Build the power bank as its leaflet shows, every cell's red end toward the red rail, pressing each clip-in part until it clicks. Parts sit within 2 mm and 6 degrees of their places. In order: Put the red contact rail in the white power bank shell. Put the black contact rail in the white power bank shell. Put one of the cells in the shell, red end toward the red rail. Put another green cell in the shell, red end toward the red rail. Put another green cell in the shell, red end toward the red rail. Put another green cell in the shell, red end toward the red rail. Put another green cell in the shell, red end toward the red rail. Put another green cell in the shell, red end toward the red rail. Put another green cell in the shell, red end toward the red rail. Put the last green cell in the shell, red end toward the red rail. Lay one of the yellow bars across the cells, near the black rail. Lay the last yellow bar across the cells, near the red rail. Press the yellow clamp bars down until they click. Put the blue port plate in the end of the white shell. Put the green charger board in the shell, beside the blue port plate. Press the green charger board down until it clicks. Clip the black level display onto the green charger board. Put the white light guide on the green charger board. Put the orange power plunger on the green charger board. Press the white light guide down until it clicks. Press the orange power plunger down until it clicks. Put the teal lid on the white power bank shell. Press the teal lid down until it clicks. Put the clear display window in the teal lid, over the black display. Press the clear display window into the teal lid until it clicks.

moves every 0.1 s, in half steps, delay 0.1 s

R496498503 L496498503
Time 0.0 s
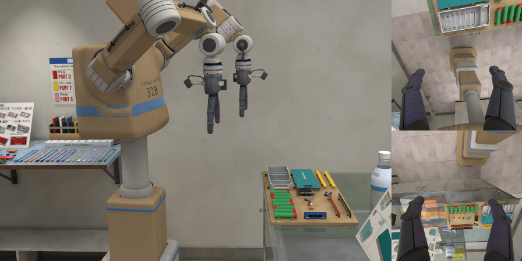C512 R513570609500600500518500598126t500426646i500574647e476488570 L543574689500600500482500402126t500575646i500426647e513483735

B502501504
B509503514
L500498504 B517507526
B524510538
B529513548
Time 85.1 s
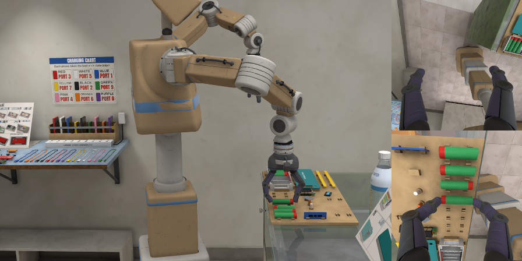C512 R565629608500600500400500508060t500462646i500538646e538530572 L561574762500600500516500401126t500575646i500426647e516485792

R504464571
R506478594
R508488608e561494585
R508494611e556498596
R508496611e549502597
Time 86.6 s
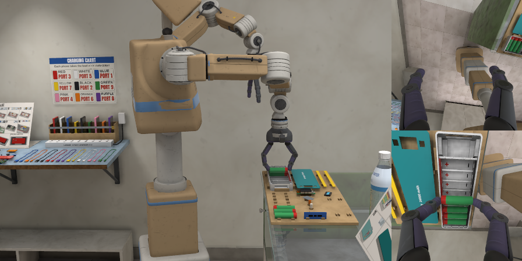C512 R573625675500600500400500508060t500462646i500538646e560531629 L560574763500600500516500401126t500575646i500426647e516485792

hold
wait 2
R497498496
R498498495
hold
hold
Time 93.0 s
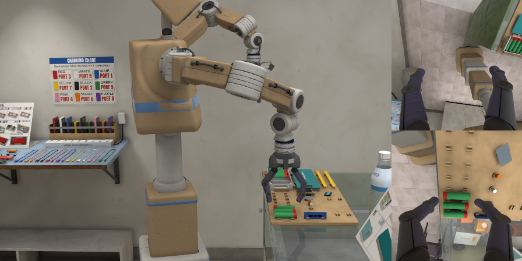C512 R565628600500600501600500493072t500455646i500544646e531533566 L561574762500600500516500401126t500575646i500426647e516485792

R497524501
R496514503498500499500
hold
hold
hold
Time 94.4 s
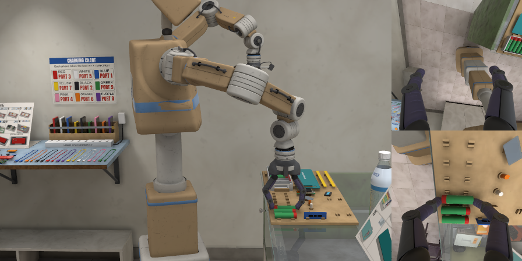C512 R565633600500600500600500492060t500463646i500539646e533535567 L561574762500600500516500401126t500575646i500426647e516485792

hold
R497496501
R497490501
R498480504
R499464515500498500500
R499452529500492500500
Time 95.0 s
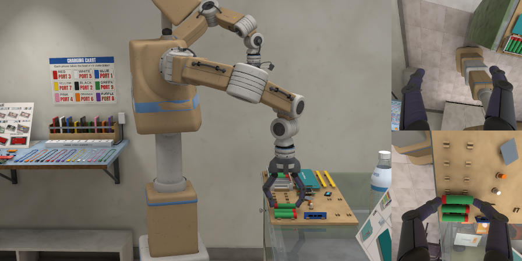C512 R565630601500600500600500492060t500463646i500539647e532534567 L561574762500600500516500401126t500575646i500426647e516485792

R502456556500462500500
R504472575499430502500e552482548
R506484583499410502500e558488559
R506492579500402500500e552496558
R504498571500402500500e543500554
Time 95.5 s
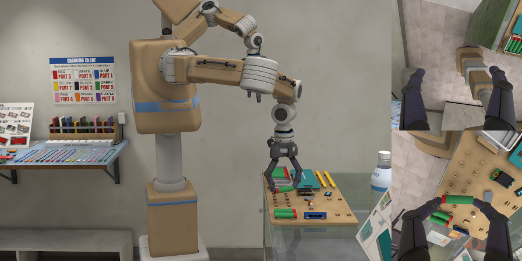C512 R567622617500600500590500544060t500463646i500539647e541530575 L561574762500600500516500401126t500575646i500426647e516485792

R501498567500400500500e542498556
R501496563502402501500e534494554
R503494562502402501500
R503496562500400500500
R502498561500400500500
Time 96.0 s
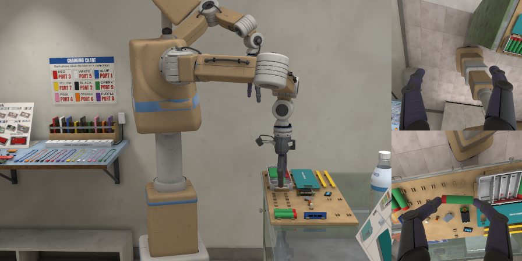C512 R569623634500600500519500598060t500463646i500539647e551529588 L560574762500600500516500401126t500575646i500426647e516485792

R503496562501400498500
R503496562501400498500e521490561
R503496563501400498500e521484566
R502496565500400500500
R504498573500400500500
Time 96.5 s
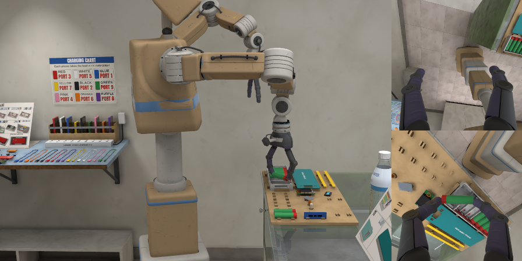C512 R570622651500600500432500574060t500463646i500539647e558527604 L561573762500600500516500401126t500575646i500426647e516485792

R504504575500404500500
R504506573501420498500
R503510562501438498500
R500508533501466498500
R497500510
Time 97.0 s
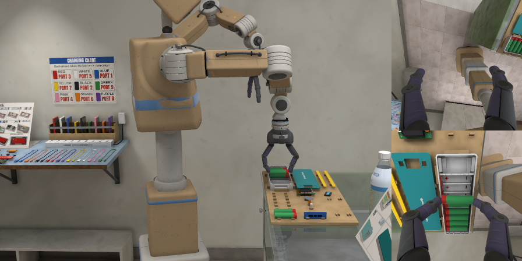C512 R573625669500600500400500510060t500463646i500539647e561527624 L561574763500600500516500401126t500575646i500426647e517484792

hold
hold
hold
R498498499500500500500
R498504499
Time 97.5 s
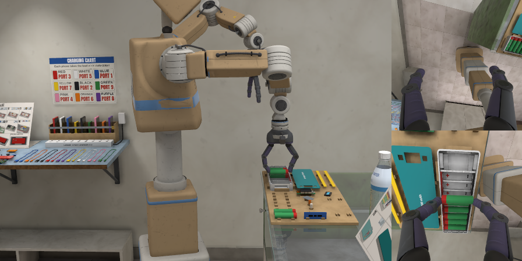C512 R573625669500600500400500508060t500463646i500539647e561527625 L560574762500600500516500401126t500575646i500426647e517484792

R496516498
R497516496
R497508496
hold
hold
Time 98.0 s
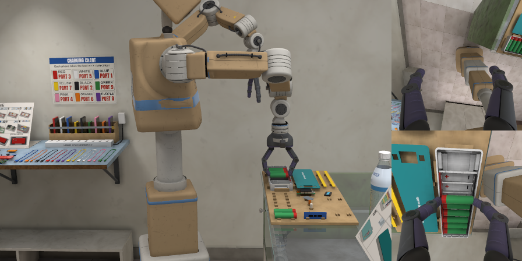C512 R573628669500600500400500508060t500463646i500539647e561529625 L561574762500600500516500401126t500575646i500426647e517484792

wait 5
Rt500505499i500492499
Rt500499500i500499500
R497496496t500498500i500502500
Rt500496500i500504500
R498496499t500494500i500505500
Rt500495500i500503500
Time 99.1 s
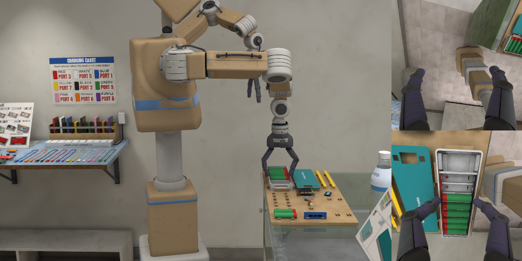C512 R573628669500600500400500508066t500459646i500542647e561529625 L561574762500600500516500401126t500575646i500426647e517484792

hold
hold
R496492498
R496484498
R496480489
R495478473
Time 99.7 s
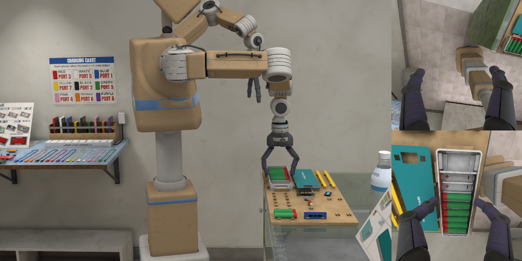C512 R573627669500600500400500508072t500455646i500544647e561528625 L561574762500600500516500401126t500575646i500426647e517484792

R491482449
R491490422
R488496405
R488498396
R487498394
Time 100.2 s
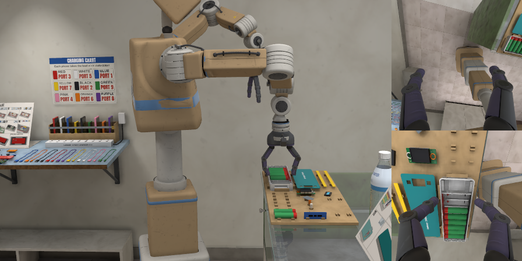C512 R571624654501600500400501508072t500455646i500544647e559525609 L560574762500600500516500401126t500575646i500426647e517484792

R488498396e470488414
R487496398
R487496398499498502500
R487498398
R487498398e445514422
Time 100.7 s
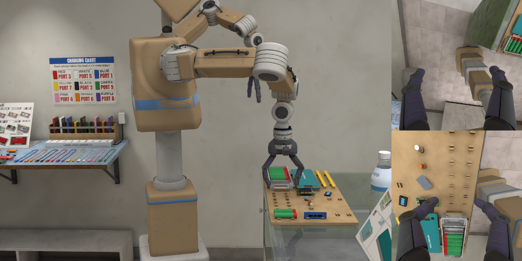C512 R568624626500600500400500508072t500455646i500544647e549523585 L561574762500600500516500401126t500575646i500426647e517484792

R487498398
R487500398
R488504410
R491510431
R494510457
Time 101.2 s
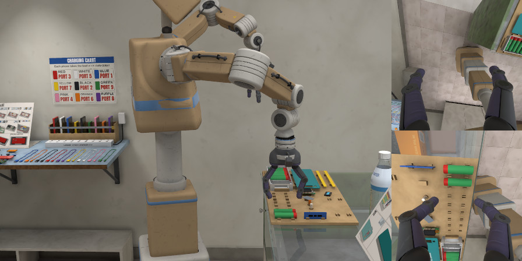C512 R564625599500600501400500507072t500455646i500544647e532526567 L560574762500600500516500401126t500575646i500426647e517484792

R495504482
hold
hold
hold
hold
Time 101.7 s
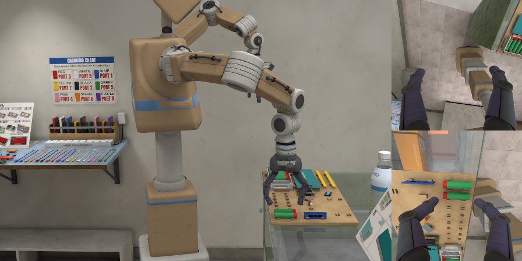C512 R564626593500600500400500507072t500455646i500544647e529527564 L561574762500600500516500401126t500575646i500426647e517484792

hold
R497496505
hold
hold
hold
R497510501
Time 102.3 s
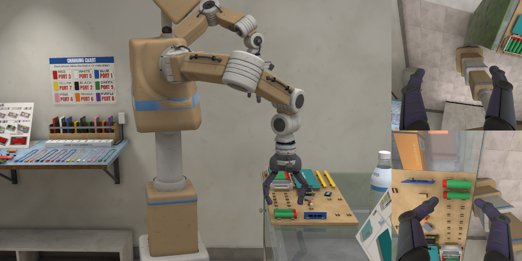C512 R564626594500600500400500507072t500455646i500544647e529527564 L561574762500600500516500401126t500575646i500426647e517484792

R496522503
R496526503
R497522501
R497512501
hold
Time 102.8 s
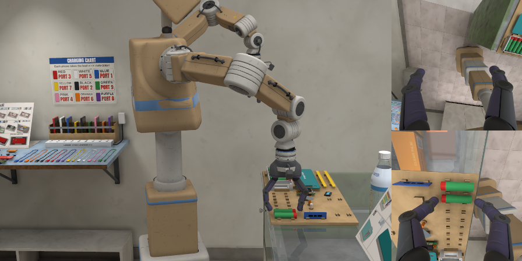C512 R564632594499600500400499507072t500455646i500544647e531529566 L561574762500600500516500401126t500575646i500426647e517484792

hold
Rt500506500i500495500
Rt500510500
Rt500505500i500495500
Rt500505500i500495500
Rt500502500
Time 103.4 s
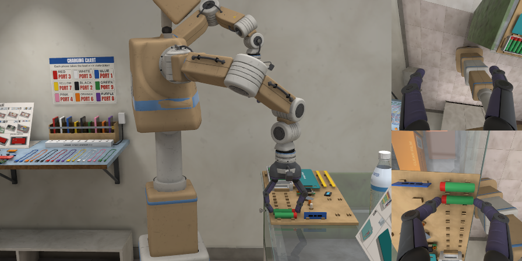C512 R564633594500600500400500507063t500461646i500541647e531529566 L561574762500600500516500401126t500575646i500426647e517484792

Rt500506499i500489499
Rt500510498i500484497
hold
Rt500512498i500484497
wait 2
R496490503
R498480504
R499466511
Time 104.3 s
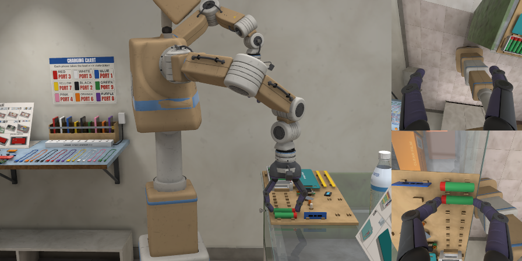C512 R564632594500600500400500507060t500462646i500539646e531529566 L561574762500600500516500401126t500575646i500426647e517484792

R499454524
R501458549
R504468571
R506482589
R507492599
